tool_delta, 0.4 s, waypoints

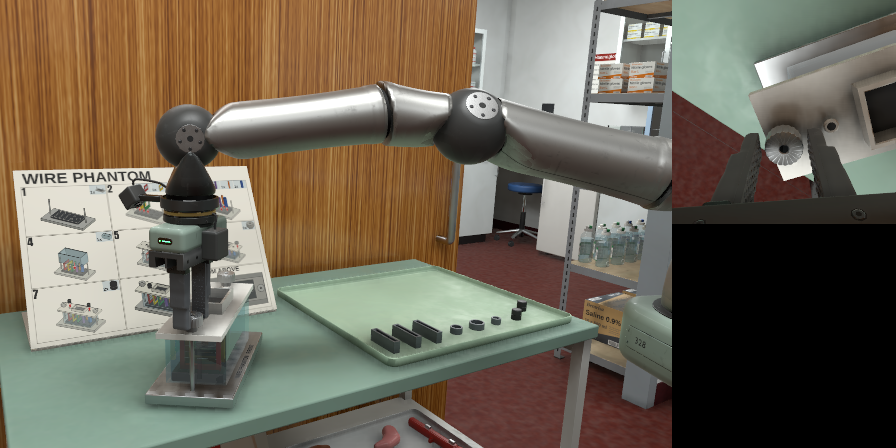R -175 260 701, 0 100 0, 28 0 96, 35. Base. Camera 1242, 1 19 98, 100 -4 0

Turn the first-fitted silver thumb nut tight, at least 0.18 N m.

R500500500500500502465 B500500500
